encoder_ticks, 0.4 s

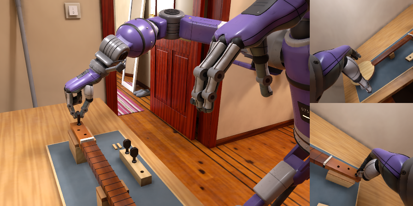R joints 138 53 -115 91 -112 44 -130, 655 -265 123, 10 3 -99, 99 3 10, 0, tips 16 40 123, 16 56 125, 7 45 62, -10 43 56. L joints 141 61 -70 119 83 -97 56, 476 214 325, 0 0 -100, -100 0 0, 96, tips 15 12 123, 21 -106 124, 4 -106 125, -13 -107 122. Torso joints 336. Base. Camera 719 516 452, -34 -87 -36, -93 36 1
3615,2655,745,3086,771,2547,571,0,16,40,123,16,56,125,7,45,62,-10,43,56,3648,2738,1249,3403,2997,943,2691,96,15,12,123,21,-106,124,4,-106,125,-13,-107,122,336,0,0,2048

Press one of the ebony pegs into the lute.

3621,2653,748,3086,783,2559,561,0,16,38,124,16,58,125,7,45,62,-10,43,56,3648,2738,1249,3403,2997,943,2691,96,15,12,123,21,-106,124,4,-106,125,-13,-107,122,336,0,0,2048
